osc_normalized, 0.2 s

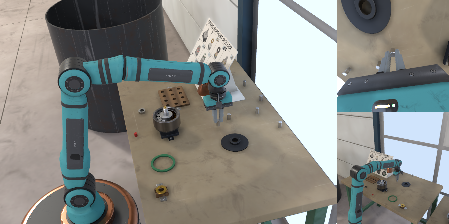R 721 -25 52, 0 0 -100, -100 0 0, 14. Base. Camera 344 -1288 1063, 11 80 -59, 98 -20 -10

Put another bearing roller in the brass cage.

[-0.173, 0.023, 0.181, 0.000, 0.000, 0.000, 1.00, 0.000, 0.000, 0.000]
